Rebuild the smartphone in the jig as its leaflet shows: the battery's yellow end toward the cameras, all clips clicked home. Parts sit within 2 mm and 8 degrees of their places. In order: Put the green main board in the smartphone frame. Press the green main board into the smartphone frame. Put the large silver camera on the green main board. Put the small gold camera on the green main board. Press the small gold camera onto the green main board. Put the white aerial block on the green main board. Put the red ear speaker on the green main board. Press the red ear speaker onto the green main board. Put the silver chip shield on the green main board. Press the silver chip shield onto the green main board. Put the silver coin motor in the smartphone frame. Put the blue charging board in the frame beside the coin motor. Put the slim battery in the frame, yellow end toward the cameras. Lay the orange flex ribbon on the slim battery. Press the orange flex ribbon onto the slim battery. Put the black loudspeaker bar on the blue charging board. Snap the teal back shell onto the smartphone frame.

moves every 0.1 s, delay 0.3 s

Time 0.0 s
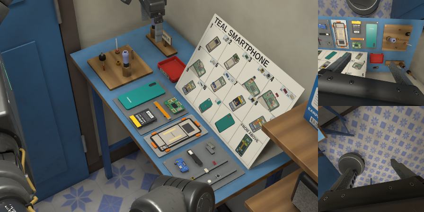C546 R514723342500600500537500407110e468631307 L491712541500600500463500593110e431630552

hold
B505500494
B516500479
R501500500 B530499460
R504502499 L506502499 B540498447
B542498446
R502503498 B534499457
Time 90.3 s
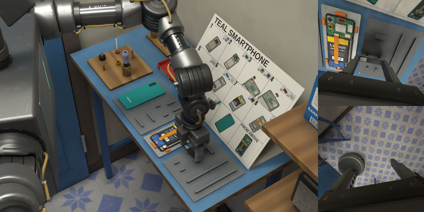C546 R515723325500600500519500402110e464631299 L520771467501600500554500416065e497677518

L469511519
L480509511
L491505505
hold
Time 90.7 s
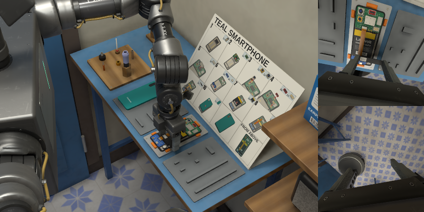C546 R515723326500600500519500402110e464631299 L503772478501600500554499416065e493677532

hold
L500501500
L500503500
L500503500501501500500
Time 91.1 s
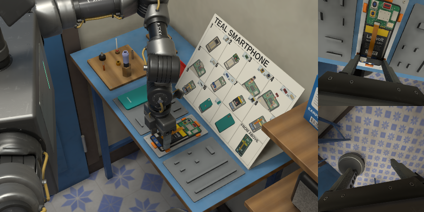C546 R515723325500600500519500402110e464631299 L498774481500600500554500416065e492679535

L500503500
L500504500
L500507500
L500508500
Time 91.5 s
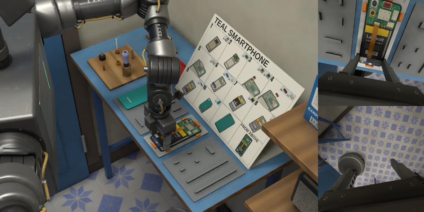C546 R515723326500600500519500402110e464631299 L498775481500600501553501415065e492680534

L500510500
L500510500500500500500
L500509500
L500505500
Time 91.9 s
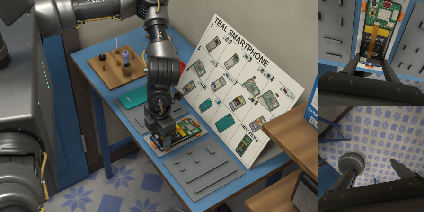C546 R515723325500600500519500402110e464631299 L498776481501600501553501415065e493680534

L500501500
L500500500
hold
hold
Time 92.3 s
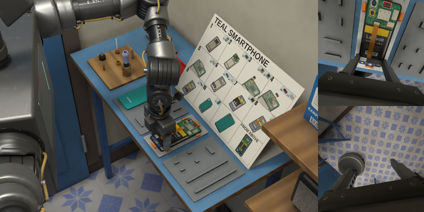C546 R515723325500600500519500402110e464631299 L498776481501600501553501415065e493680534

hold
hold
L500500500500500500514
hold
hold
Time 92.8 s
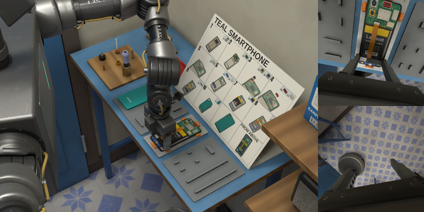C546 R515723325500600500519500402110e464631299 L498776481500600501553501415065e493680534

hold
L500500500
hold
L500496500
L500490500
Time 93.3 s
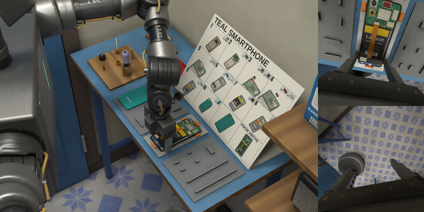C546 R515723325500600500519500402110e464631299 L498776481500600501553501415079e493680534

L498486505
L495488515
L491490529
L487493542
L484494552e474490550
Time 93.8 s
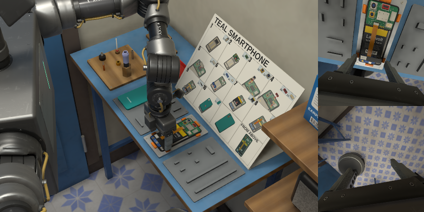C546 R515723325500600500519500402110e464631299 L498773481501600501553501415079e492678535

L483496556
L483499556499499500500
L483502556
L483504556
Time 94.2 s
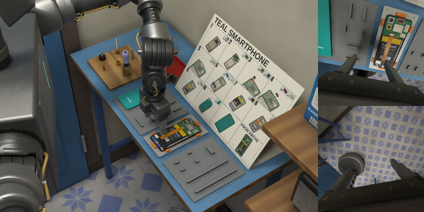C546 R515723325500600500519500402110e464631299 L493770496501600501553501415079e485675549

L483507555
L485509547e459503535
L488510537e468504524
L493507523e480503514
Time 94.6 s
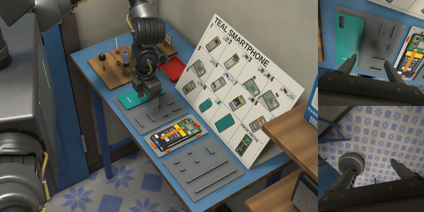C546 R515723325500600500519500402110e464631299 L486770518501600500554500416079e469674570

L497504510e491503506
Le499500501
L500500500
hold
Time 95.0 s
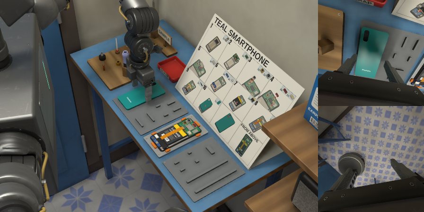C546 R515723326500600500519500402110e464632299 L481774534501600500554500416079e455676581

L500502500
L500504500
L500508500
L500509500
